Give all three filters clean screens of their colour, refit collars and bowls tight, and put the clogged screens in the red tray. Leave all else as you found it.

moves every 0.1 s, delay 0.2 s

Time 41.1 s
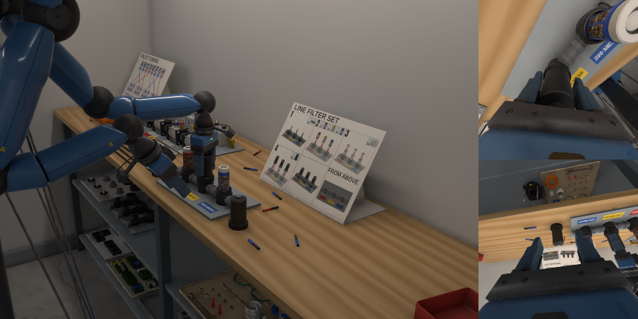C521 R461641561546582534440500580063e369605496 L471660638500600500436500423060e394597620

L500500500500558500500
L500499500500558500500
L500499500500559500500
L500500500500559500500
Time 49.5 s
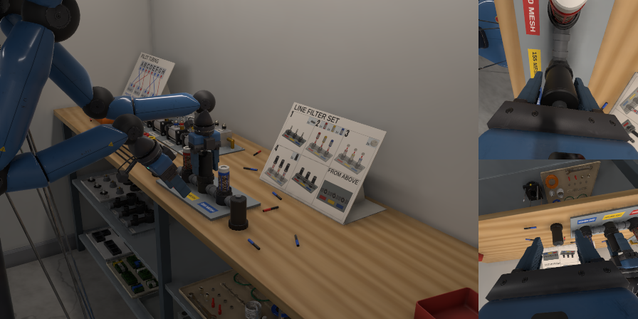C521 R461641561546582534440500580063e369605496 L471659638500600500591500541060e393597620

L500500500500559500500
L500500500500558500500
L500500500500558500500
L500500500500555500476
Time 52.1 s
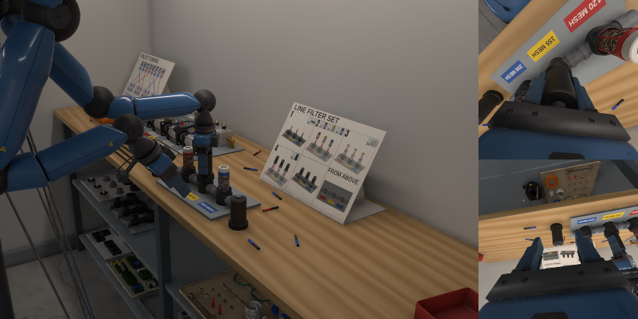C521 R461641561546582534440500580063e369605496 L471659639500600500496500600048e394597620

L499500498500440500500
L499500497500441500500
L499500497500441500500
L500500497500440500500
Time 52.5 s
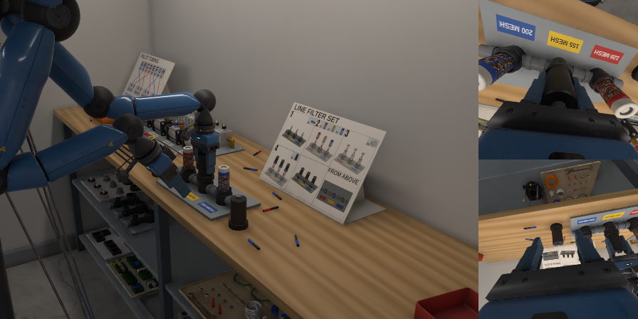C521 R461641561546582534440500580063e369605496 L471659639500600500419500559048e394597620

L500500497500440500500
L500500497500441500500
L500499497500440500500
L500499497500440500500
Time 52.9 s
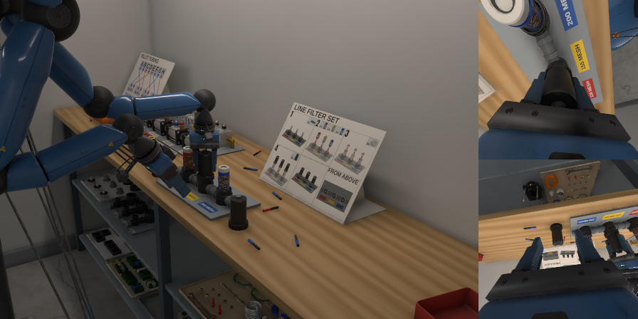C521 R461641561546582534440500580063e369605496 L471659639500600500401500485048e394597620

L500499497500441500500
L500499497500441500500
L500500498500444500512
L500500498500465500500
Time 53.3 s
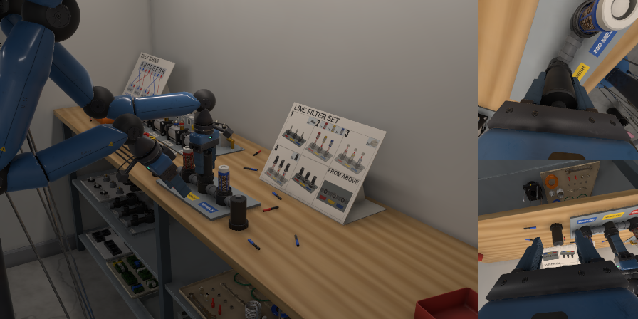C521 R461641561546582534440500580063e369605496 L471659639500600500451500413048e394597620

L501500498500488500500
hold
hold
hold
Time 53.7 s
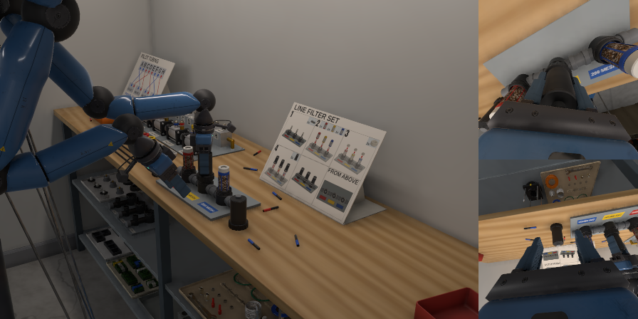C521 R461641561546582534440500580063e369605496 L471659638500600500501500400056e394597620

L499499500500503500500
L499499500500521500500
L499500500500540500500
L500500500500547500500
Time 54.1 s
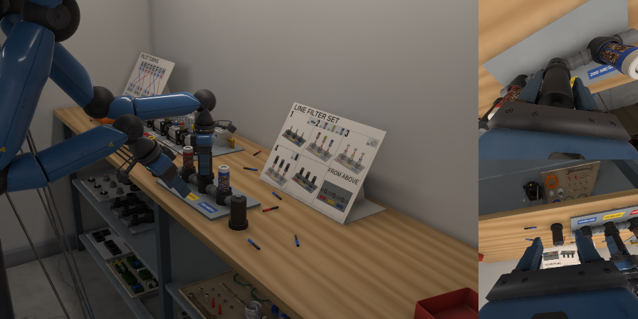C521 R461641560546582534440500580063e369605496 L471658638500600500495500400060e394597619

L500500500500549500500
L500500500500550500500
L500500500500549500500
L500499500500549500500
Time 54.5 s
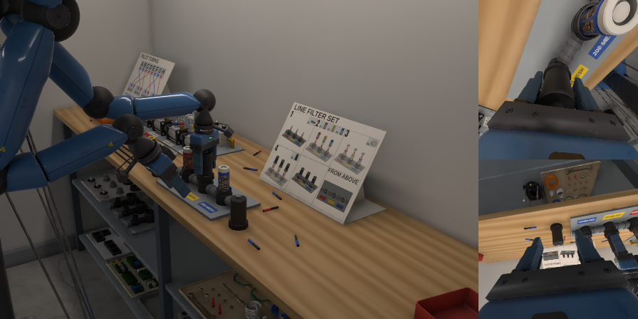C521 R461641561546582534440500580063e369605496 L471659638500600500437500422060e394597620

L500499500500546500477
L500500500500529500500
hold
hold
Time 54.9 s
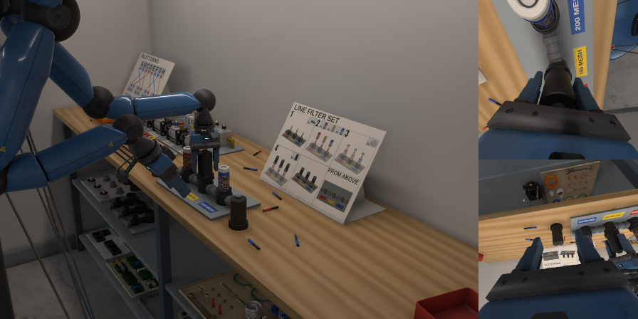C521 R461641561546582534440500580063e369605496 L471658638500600500401500484060e394597620

hold
hold
L500499500500496500500
L500499500500476500500
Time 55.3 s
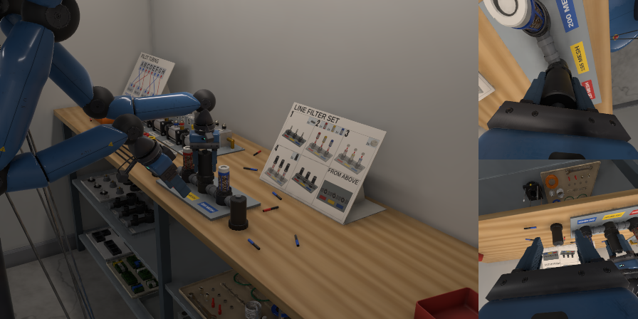C521 R461641561546582534440500580063e369605496 L471659638500600500400500493049e394597620

L500499500500454500500
L500499500500445500500
L499499500500443500500
L499499499500443500500
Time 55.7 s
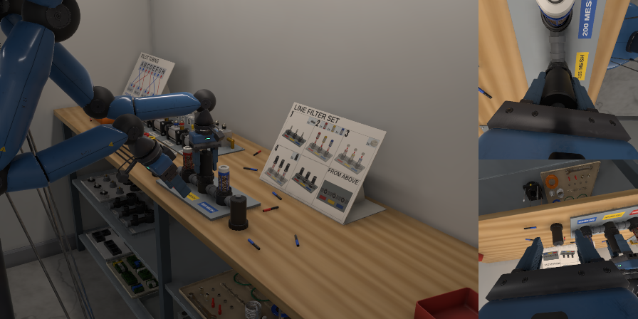C521 R461641561546582534440500580063e369605496 L471659638500600500420500440049e394597620

L498499499500445500500
L498497499500456500500
L498495499500469500500
L498495498500483500500
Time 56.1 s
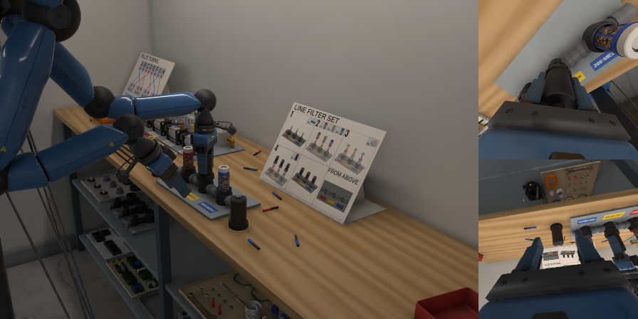C521 R461641561546582534440500580063e369605496 L472658639500600500481500402049e394597620

L499498499
hold
hold
L500484500500512500500
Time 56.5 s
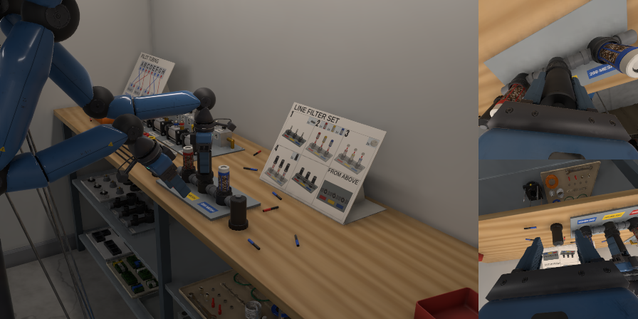C521 R461641560546582534440500580063e369605496 L471657638500600500502500400049e394597620

L500467500500524500500
L499458499500530500500
L498456500500533500500
L497461507500534500500
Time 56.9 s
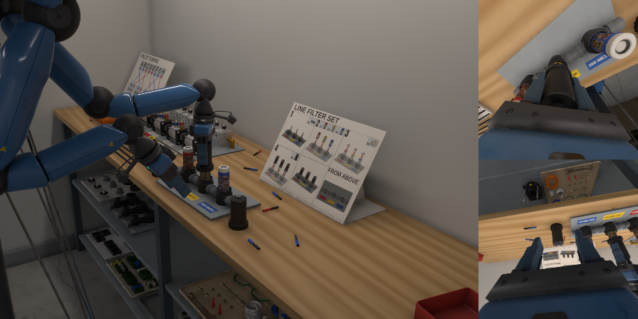C521 R461641561546582534440500580063e369605496 L471646638500600500472500404049e394597620

L493471517500534501500
L484485534500536501500
L477496549500539501500
L473500556500541501500
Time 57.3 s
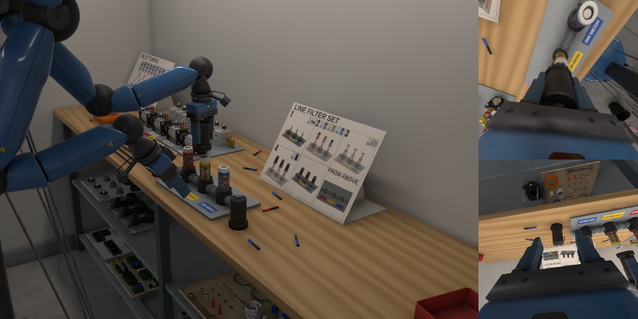C521 R461641560546582534440500580063e369605496 L467633646500600500427500432049e394596623

L473502557500543500500
L474510555500545500500
L476521550501547500500
L480535542501546500500
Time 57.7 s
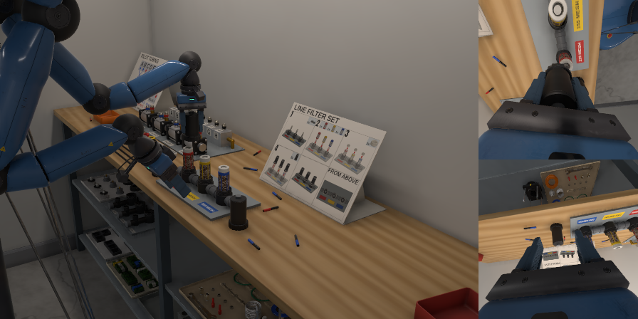C521 R461641561546582534440500580063e369605496 L457634668500600499402500482049e389597631

L484547535501544500500
L486551531501543500500
L487549528501540500500
L490540521501530500500
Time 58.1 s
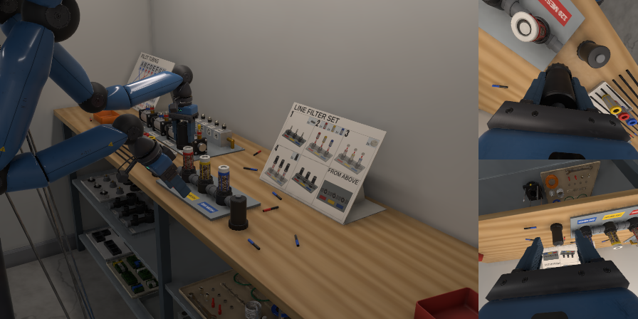C521 R461641561546582534440500580063e369605496 L448651686500600500413500549049e384597638

L494529513501519499500
L497520506501510499500
L499516501500504500500
L500513500
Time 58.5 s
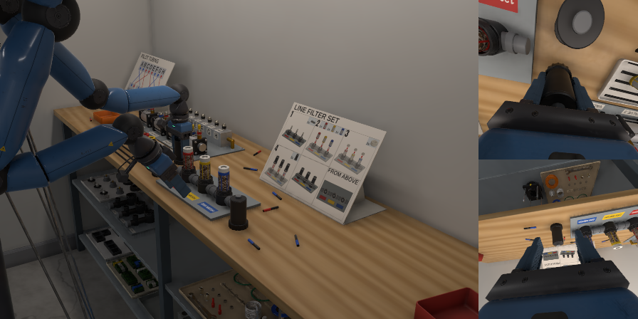C521 R461641561546582534440500580063e369605496 L443668694500600500439500579049e383596643

L500511500500501500515
L500507500
hold
hold
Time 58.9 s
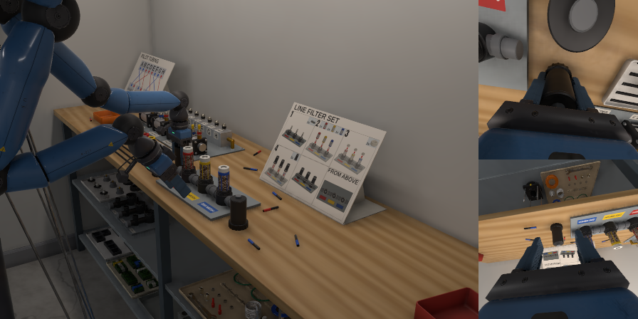C521 R461641561546582534440500580063e369605496 L444673694500600500440500580049e384594644

hold
hold
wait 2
R506500512498500503491 L500485500
R513501525495500507500 L500469500
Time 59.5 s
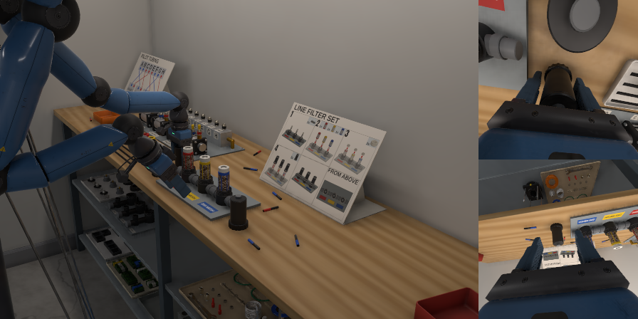C521 R461641561546582534440500580063e369605496 L443673694500600500440500580064e384594644

R519502536493500510500 L501460500
R523502544492500512500 L501458499500500500490
R524501548491500512500 L503459494
R524501548491500512500 L505461485
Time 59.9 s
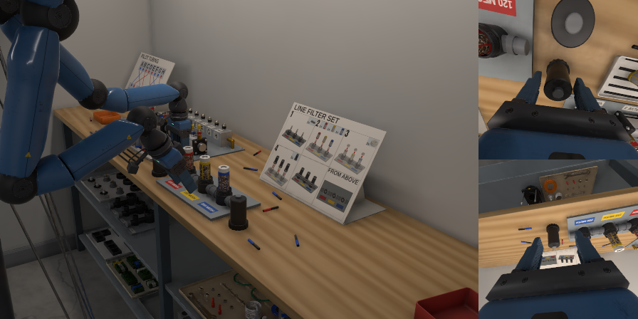C521 R466641570539588529440500580061e385612504 L443662694500600500440500580064e383596643

R523500547491500513500 L509467469
R522500547492500513500 L514474453
R523499546492500512500 L516484445
R523499544492500512500 L517492445
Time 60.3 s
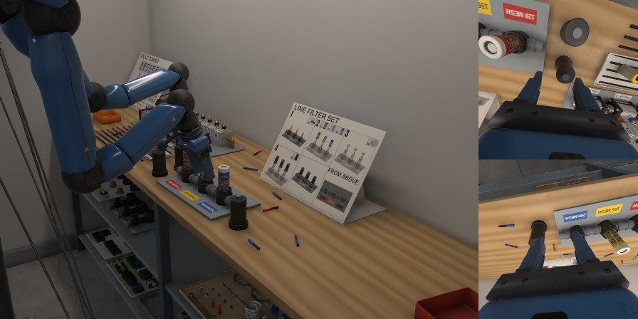C521 R477642595519597514441500580054e418613535 L447644684500600501440500580054e383599636

R519501537493500510500 L514501455
R514504529495500507500 L510507469
R508508518497500504500 L505512483
R503512508499499502500 L501514493
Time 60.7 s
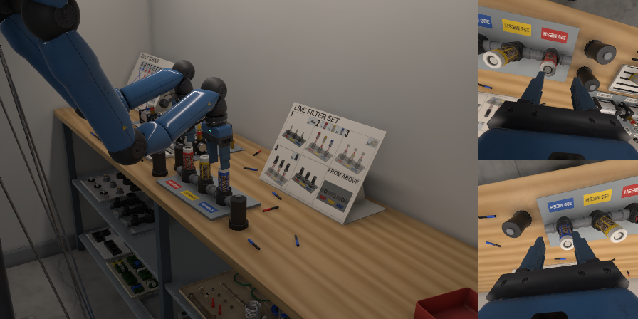C521 R486643613503600502441500580054e435603555 L454642663500600501440499580054e384601628

R500513502 L499514498
R499512499501500500469 L499513499500500500470
R500507499 L500508500
hold
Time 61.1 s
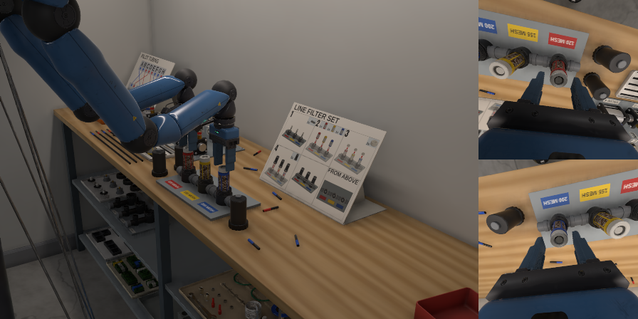C521 R488647616500600499440500580054e436601557 L455647660500600500440500580054e383602627

hold
hold
hold
hold
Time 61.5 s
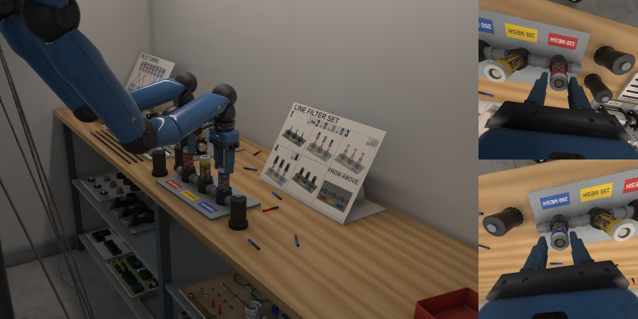C521 R488649616500600500440500580038e436602556 L455649661500600501440499580035e383602627

hold
hold
hold
hold
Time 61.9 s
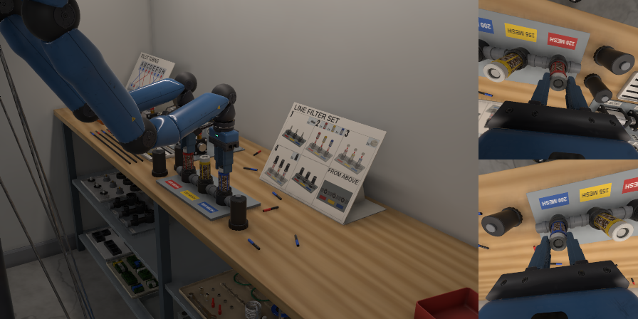C521 R488649616500600500440499580033e436602556 L455649661500600500440500580033e383602627

R500486498 L499486499
R499474495 L496473498
R493476485 L484476496
R487488477 L472488494
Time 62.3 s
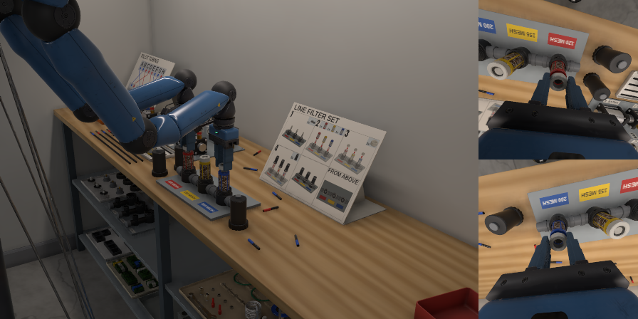C521 R488644616500600500440500580033e436601556 L454644660500600500440500580033e383602627

R486500477 L472501495
R489511482 L478512497
R492528485 L483528498
R493543486 L485542498
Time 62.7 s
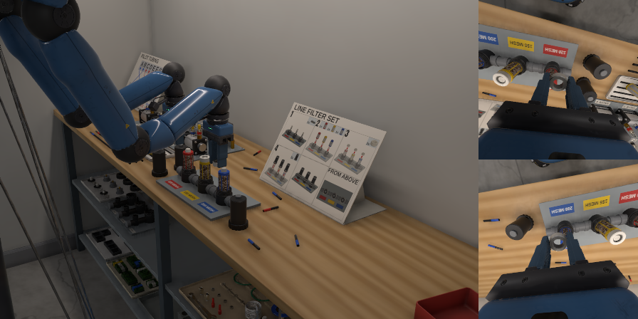C521 R483642607500600501440499580033e432605551 L444642658500600501440500580033e377606625

R493551485 L486549497
R493549486 L486549497
R494538490 L489539498
R496526494 L493527499
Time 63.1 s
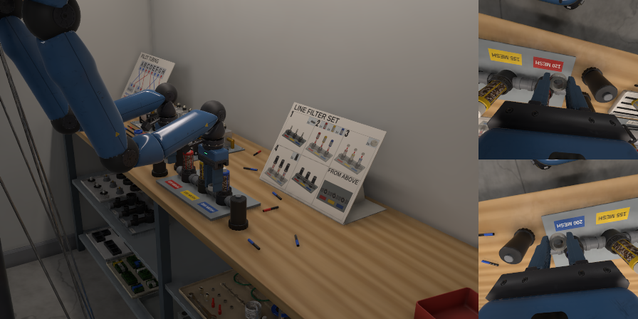C521 R480664600499600500440500580033e425610542 L437663657499600500440499580033e366611620

R498518497 L497519499
R499515499 L499515500
R500513500 L500513500
R500512500500500500517 L500511500500500500517
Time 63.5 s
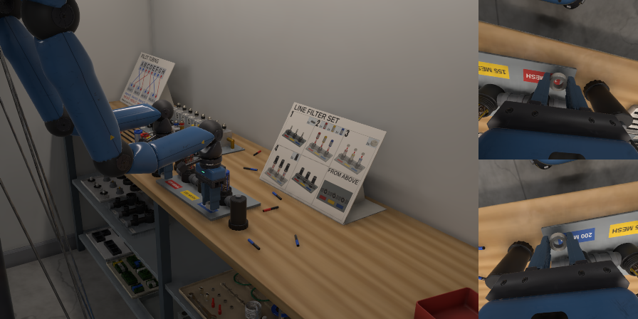C521 R479673598500600500440500580033e424611541 L435673657500600500440500580033e364611619

L500506500
R500501499
hold
hold
